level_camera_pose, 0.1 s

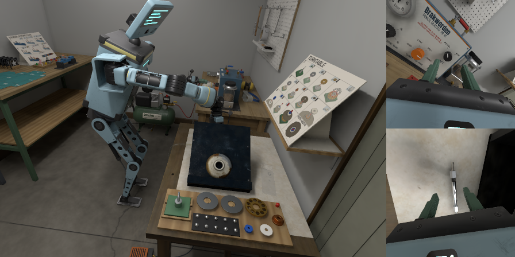R 207 682 1101, 13 97 -22, 21 -25 -95, 60. L 154 547 1719, 100 1 -10, -8 -50 -86, 52. Base. Camera 756, 4 51 86, 100 -8 0
R552671525513597478521475405060 L539637680600501490492450414052 B500500500

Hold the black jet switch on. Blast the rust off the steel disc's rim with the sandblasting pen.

R547673523504597476513476404060 L541638679599500490491450414052
